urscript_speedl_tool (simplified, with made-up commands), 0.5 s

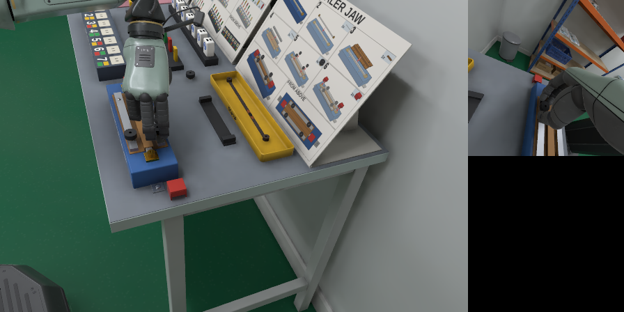R -117 485 605, 0 100 0, 5 0 -100, 24, tips 18 35 148, 31 78 150, 8 79 150, -13 50 71. Base. Camera 1361, 5 68 73, 100 -7 0

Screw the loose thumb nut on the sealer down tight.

speedl(in_tool([-0.003, 0.002, -0.001, 0.01, 0.00, -1.53]), a=5)
rq_move(199)
set_thumb([0.000, 0.000, 0.000])
set_index([0.000, 0.000, 0.000])
set_middle([0.000, 0.000, 0.000])
set_ring([0.000, -0.004, 0.011])
set_base([0.000, 0.000, 0.000])
